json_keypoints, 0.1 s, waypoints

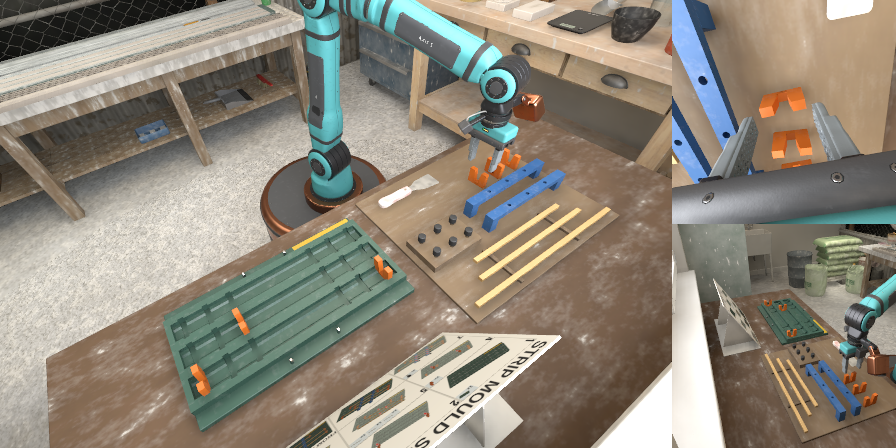R 650 -48 86, 0 0 -100, -95 31 0, 57. Base. Camera 822 -851 695, -45 50 -74, 80 59 -9
{"arm": {"points": [649.9, -47.9, 206.5, 686.1, -59.9, 86.4, 613.0, -36.4, 86.6]}, "base": [0.0, 0.0, 0.000]}

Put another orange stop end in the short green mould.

{"arm": {"points": [649.6, -48.6, 196.5, 688.4, -60.9, 76.5, 610.7, -35.5, 76.5]}, "base": [-0.1, 0.3, 0.000]}
